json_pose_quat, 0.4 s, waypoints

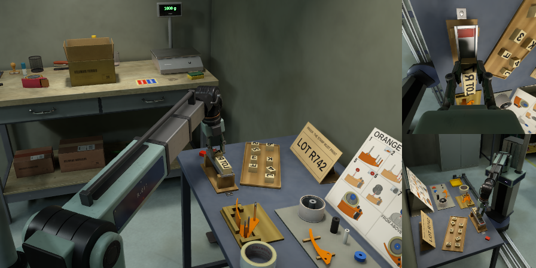R 723 278 107, 17 -5 -98, 89 -42 18, 32. Base. Camera -143 -576 773, 61 66 -44, 74 -68 0
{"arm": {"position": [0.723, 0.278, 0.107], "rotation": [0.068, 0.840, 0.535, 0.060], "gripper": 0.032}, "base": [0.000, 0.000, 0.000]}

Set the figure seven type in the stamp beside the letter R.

{"arm": {"position": [0.722, 0.274, 0.100], "rotation": [0.020, 0.843, 0.536, 0.035], "gripper": 0.022}, "base": [0.000, -0.001, 0.000]}
